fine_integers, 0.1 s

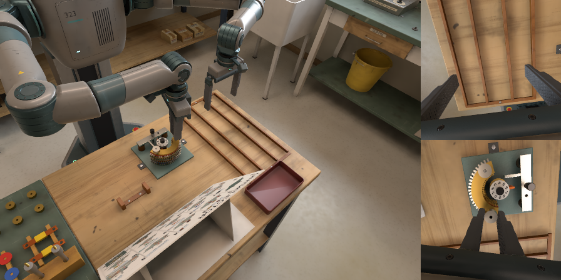R 553 42 109, 0 0 -100, -96 27 0, 24. L 520 282 112, 0 0 -100, 0 -100 0, 128. Base. Camera 1067 -339 821, -44 48 -76, 66 75 9
55346,4236,10876,18964,-25029,72,2393,52044,28192,11157,-31413,-23,-43,12800,0,0,0

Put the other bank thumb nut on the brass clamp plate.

55415,4236,10224,18964,-25029,79,1560,52047,28171,11162,-31416,-23,-45,12800,3,-2,2
